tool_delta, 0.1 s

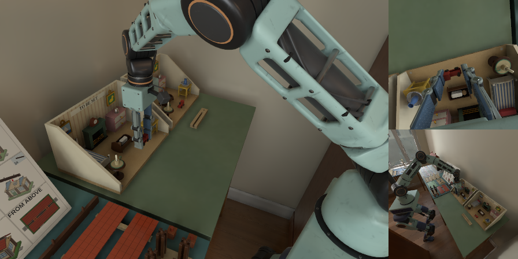R -109 474 602, 2 100 -1, -35 0 -94, 40. Base. Camera 557, 6 58 81, 100 -10 0

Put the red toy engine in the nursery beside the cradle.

R488497515500499501496 B500500500
